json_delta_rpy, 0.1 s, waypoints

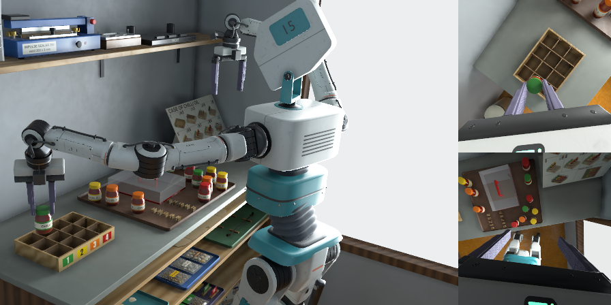R 436 -63 1278, 0 0 -100, 0 -100 0, 128. L 352 731 1012, 22 -10 -97, -44 -90 0, 40. Base. Camera -920 1262 1679, 67 -67 -33, -69 -72 8

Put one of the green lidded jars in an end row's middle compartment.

{"right": {"position": {"x": -0.1, "y": -0.1, "z": 0.0}}, "left": {"position": {"x": -0.9, "y": -1.1, "z": -28.4}, "rotation": {"roll": -0.1, "pitch": 0.3, "yaw": 0.2}, "grip": 0.23}}
